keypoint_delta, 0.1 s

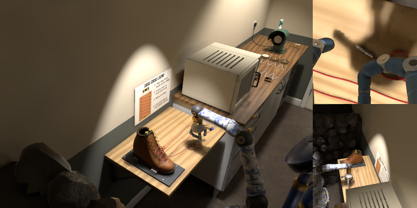R 339 1189 1429, 17 98 12, -78 21 -59, 32, tips 0 -57 150, 7 3 126, -7 3 127. Base. Camera 2038, 3 54 84, 100 -5 0

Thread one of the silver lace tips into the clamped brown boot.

R500500500547487535453513465t500482498i546528523m454527522 B500500500
